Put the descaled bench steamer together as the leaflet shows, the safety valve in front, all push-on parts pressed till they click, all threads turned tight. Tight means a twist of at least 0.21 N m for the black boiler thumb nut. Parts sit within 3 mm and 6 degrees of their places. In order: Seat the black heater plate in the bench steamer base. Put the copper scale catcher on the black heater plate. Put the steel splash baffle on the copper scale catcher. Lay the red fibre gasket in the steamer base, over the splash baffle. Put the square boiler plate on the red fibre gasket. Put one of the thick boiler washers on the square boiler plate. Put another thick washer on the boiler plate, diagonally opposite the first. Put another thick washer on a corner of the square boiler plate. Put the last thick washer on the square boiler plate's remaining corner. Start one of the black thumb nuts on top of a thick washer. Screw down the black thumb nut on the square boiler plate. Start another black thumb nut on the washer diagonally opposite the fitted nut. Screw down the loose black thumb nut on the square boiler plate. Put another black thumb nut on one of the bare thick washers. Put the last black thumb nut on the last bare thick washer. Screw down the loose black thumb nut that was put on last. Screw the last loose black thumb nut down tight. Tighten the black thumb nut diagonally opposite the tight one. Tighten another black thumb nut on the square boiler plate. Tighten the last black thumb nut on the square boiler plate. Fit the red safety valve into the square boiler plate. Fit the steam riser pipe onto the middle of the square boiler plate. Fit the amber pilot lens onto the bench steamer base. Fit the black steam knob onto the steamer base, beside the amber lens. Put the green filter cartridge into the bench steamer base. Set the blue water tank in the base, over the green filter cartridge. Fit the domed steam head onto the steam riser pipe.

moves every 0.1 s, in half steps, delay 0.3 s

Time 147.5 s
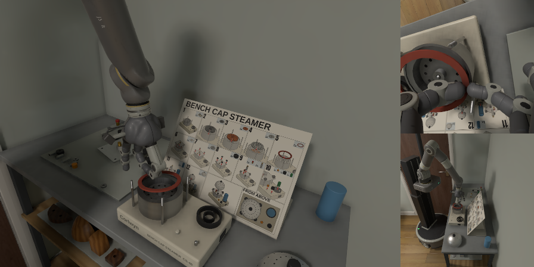C527 R473606390514599492438515577002t500485657i530595676m500510661r470595676e441454348

R500506500
hold
R498502499
Rt500505497m500494497
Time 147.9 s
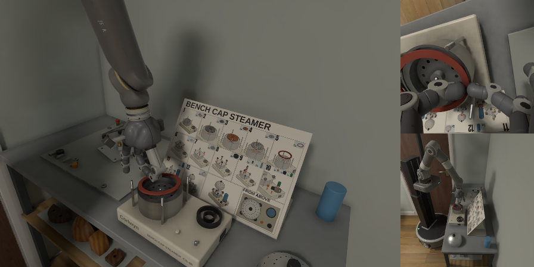C527 R473608390514599492438515577002t500485657i530595676m500510661r470595676e442455349

Rt500504497m500495497
Rt500503498m500495498
Rt500501499m500498499
Rt500499500m500501500
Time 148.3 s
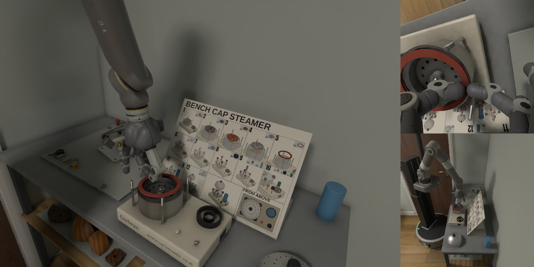C527 R473608390514599492438515577002t500484658i530595676m500509660r470595676e442455349

Rt500498500m500503500
Rt500496500m500504500
Rt500495500m500505501
Rt500497500i500515492m500509501r500514492
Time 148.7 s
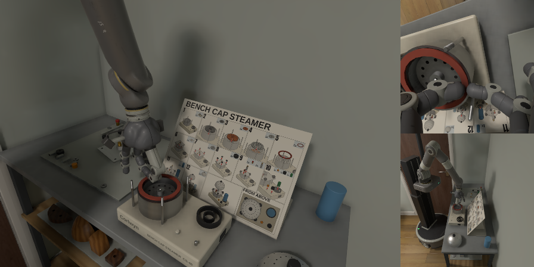C527 R473608390514599492438515577003t500483657i530595676m500510660r470595676e442455349

Ri500517491r500520488
Ri500519488m500504500r500520487
Ri500516489m500500499r500515489
R500498500i500512491m500499500r500511492
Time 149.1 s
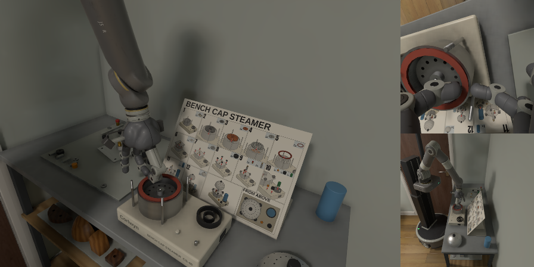C527 R473608390514599492438515577014t500480658i530603672m500517660r470602673e442455349

R500486500i500508494m500499500
R500472500r500503497
R500458500r500501499
R500452500i500502498
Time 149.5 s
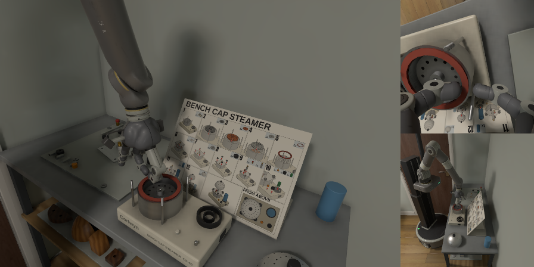C527 R473607390514599492438515577016t500479657i530623658m500518660r470623658e442455349

R500458500
R500470500
R500486500i500503497
R502496501
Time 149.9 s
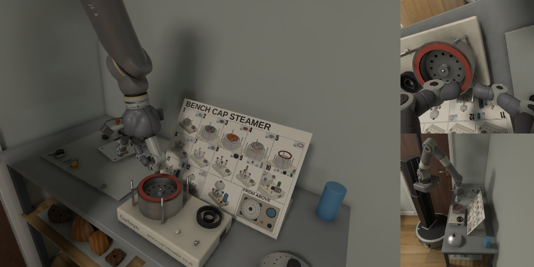C527 R473598390514599492438515577016t500479658i530623659m500518660r470625657e436450344

hold
hold
R493492508500494500500t500496500m500505500
R487484521502488501500t500490501m500511500
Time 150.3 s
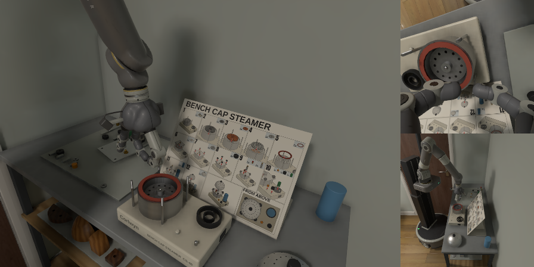C527 R473596390514599492438515577016t500479658i530622659m500518660r470625657e435449343

R478486534502480501500e498500496
R471496549500474503500t500493500e506506505
R463504564502466504500e513512519
R457508574502458504500
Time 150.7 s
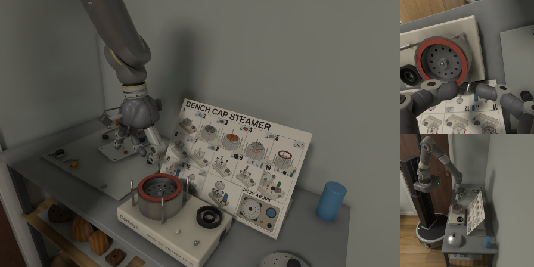C527 R471593395514599494431514571031t500472658i530622659m500527660r470625657e434448343

R449514583500454506500
R444520592502450507500
R445524598502446507500
R442528598499446507500
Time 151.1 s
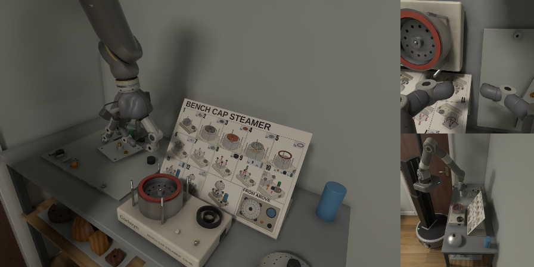C527 R461595410512599498413511548037t500469658i530622659m500529660r470625657e438452349

R442530598499446507500
R443532596500446506500
R444534592499448504500
R445536590499450504500
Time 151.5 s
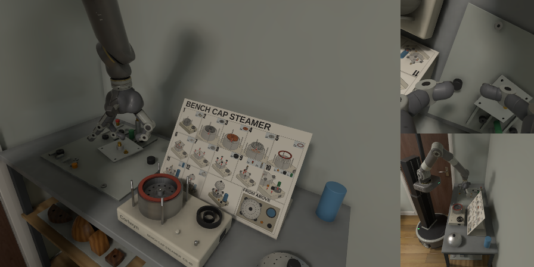C527 R450600429507600501401507513037t500469658i530622659m500529660r470625657e443459358

R452536583499454504500
R458536572499460504500
R466534558500468503500e503554548
R472532545500476500500e501546538
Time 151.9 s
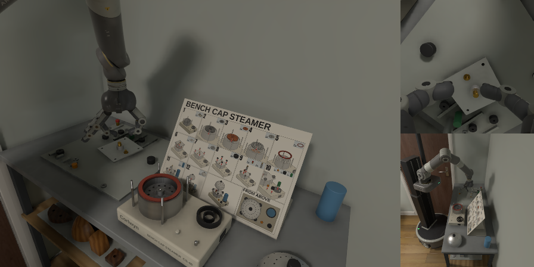C527 R437609452502600501405502469037t500469658i530622659m500529660r470625657e448475378

R482528530500484500500e498534530
R489524519502490501500
R496514507
R499504502500498500500
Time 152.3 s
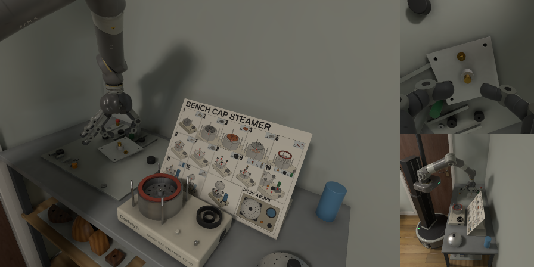C527 R431617462500600499413500451037t500469658i530622659m500529660r470625657e448486387

hold
hold
R501510498504500498500
R500520497507500495500
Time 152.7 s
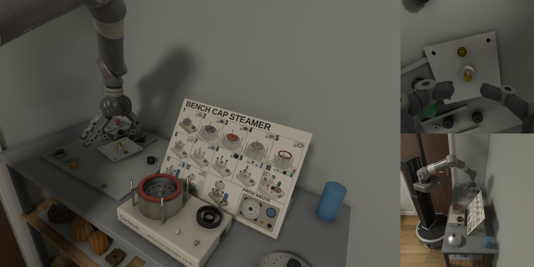C527 R430618464500600500414500449037t500469658i530622659m500529660r470625657e448488388

R498522496507502492500
R498522499507502492500
R501524498
R500526500
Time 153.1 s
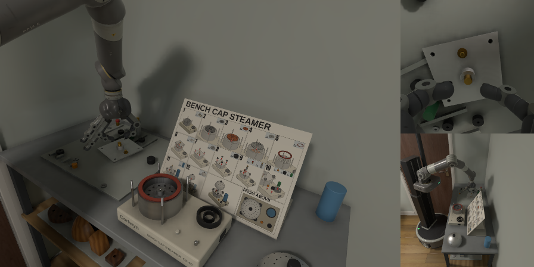C527 R430622463503600503414504450037t500469658i530622659m500529660r470625657e447487389

R500528500
R500528500
R500520497
R501510498
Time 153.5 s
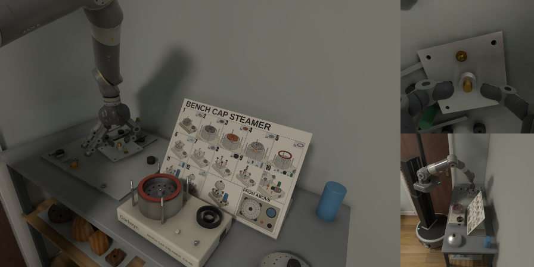C527 R430628463505600505414507450037t500469658i530622659m500529660r470625657e446490392

R500504500
hold
hold
hold
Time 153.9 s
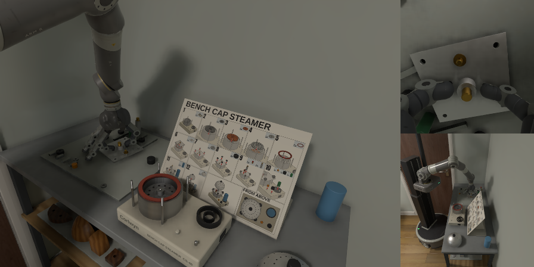C527 R430631463505600505414507450037t500469658i530622659m500529660r470625657e446492393

Rt500510500i500502498m500492500
Rt500513500m500488500
Rm500488500
Rt500502498i500502498m500495497r500498502
Rt500508494i500499501m500484490r500494505
Rt500515489i500496503m500474481r500493506
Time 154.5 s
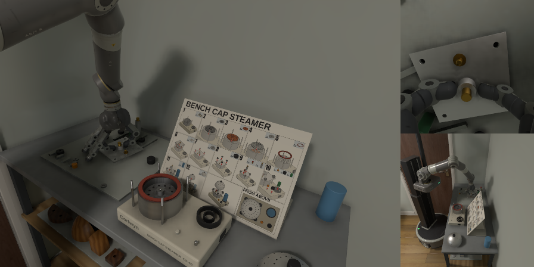C527 R430631463505600505414507450023t500476658i530621660m500523661r470625657e446492393

R500496500t500516490i500493506m500473482r500492506
R500488500t500518490i500491506m500471482r500492506
R500484500i500492506m500471483r500492506
R500480500i500492505r500492505
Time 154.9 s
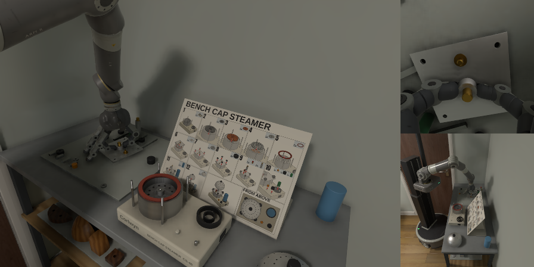C527 R430631463505600505414506450021t500477657i530619662m500521659r470619662e446492393

R500478500i500492505r500492505
R500476500i500492505r500492505
R500480500i500492504m500471482r500492505
R500486500
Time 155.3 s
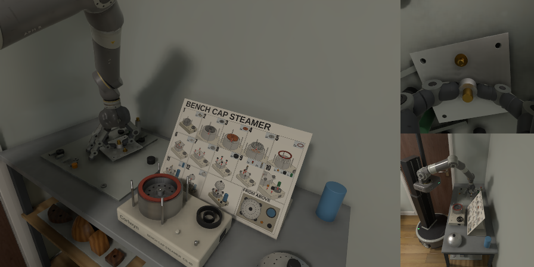C527 R430627463505600505414507450021t500477657i530609669m500521659r470608669e446489391

hold
Ri500495502r500498501
R501498498
hold
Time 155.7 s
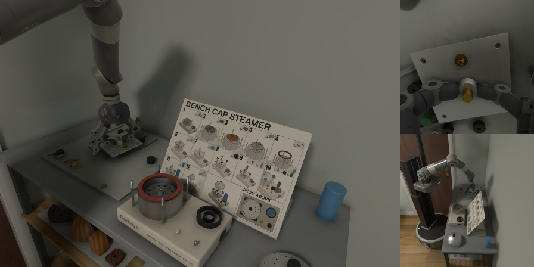C527 R430624463505600505414507450021t500477657i530599674m500521659r470600674e446488390

hold
R501484498
R501468496500502500500
R507456485502506501500
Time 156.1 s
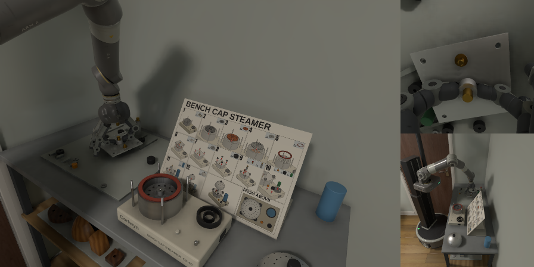C527 R430624463505600505414507450021t500477657i530595676m500521659r470599675e446487390

R516450472500512500500
R528448458499520502500
R534450445499526502500
R546454429499532502500e512454434
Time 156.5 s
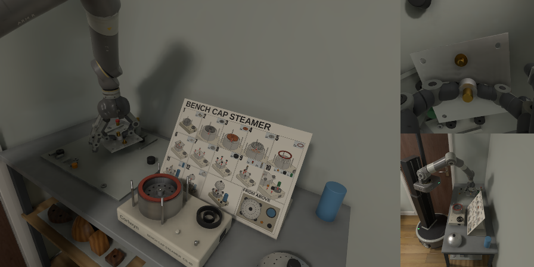C527 R432616460505600505411507454021t500477657i530595676m500521659r470599675e446481385

R551456420497538503500
R556460414497540503500
R557462409497542503500
R559466408497544503500
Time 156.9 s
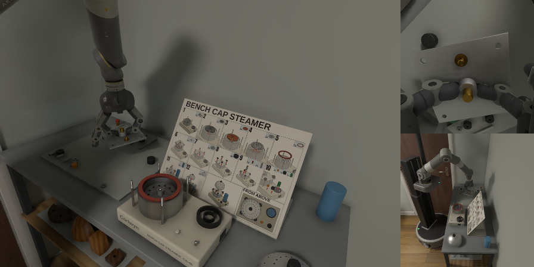C527 R441606445505600503403506477021t500477657i530595676m500521659r470599675e447470371

R560470406497544503500
R561476405499544504500
R561478405499546504500
R563480403497546503500
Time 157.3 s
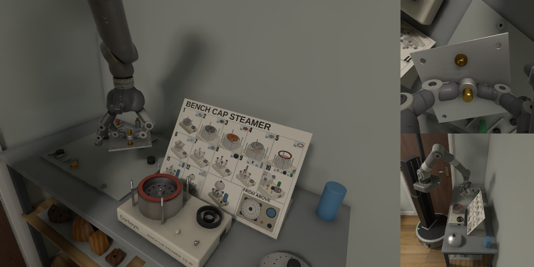C527 R454598425503600501401503510021t500477657i530595676m500521659r470599675e446460354

R561484405497544503500
R559488408500542503500e494486439
R556492411500542503500
R551496420499538502500
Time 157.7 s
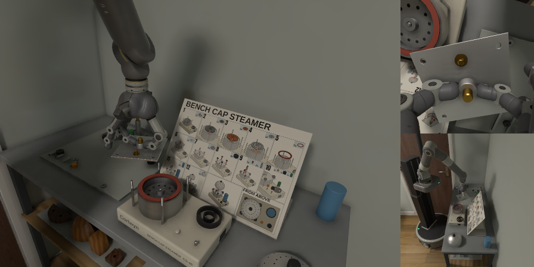C527 R467594404501600500410501543021t500477657i530595676m500521659r470599675e443454339

R543500432499532502500
R536506444499526502500
R529512454500520500500
R518520473500512500500
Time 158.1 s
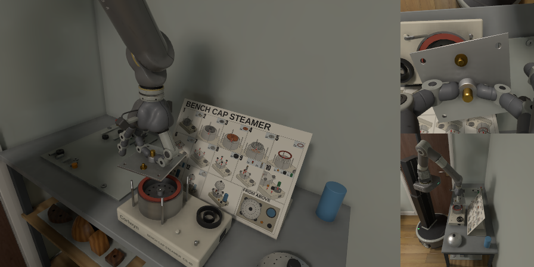C527 R478594386499600501426499567021t500477657i530595676m500521659r470599675e442452329

R505524491
R501514498
R500502500500500500500
hold
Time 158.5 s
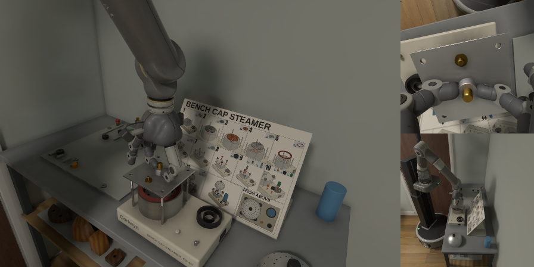C527 R483598380499600501433498574021t500477657i530595676m500521659r470599675e445454327

hold
R499500502
R497502503
R499502502
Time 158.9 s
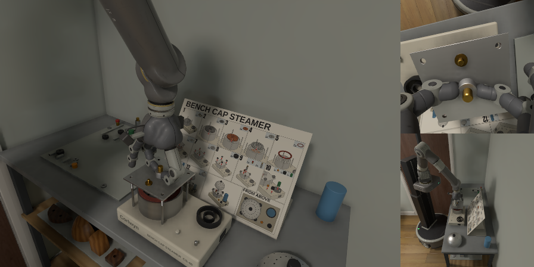C527 R483598379499600501433498574021t500477657i530595676m500521659r470599675e445455327

R500502500
R500502500
R500504500
R500504500
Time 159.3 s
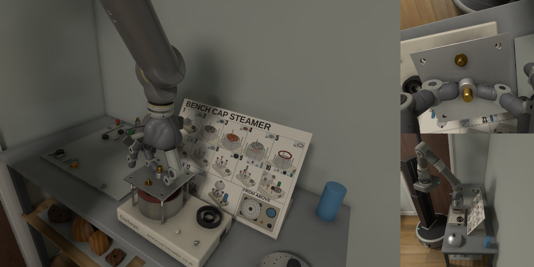C527 R482599380499600501433498574021t500477657i530595676m500521659r470599675e446455327

R498504499
R498506499
R500506500
hold
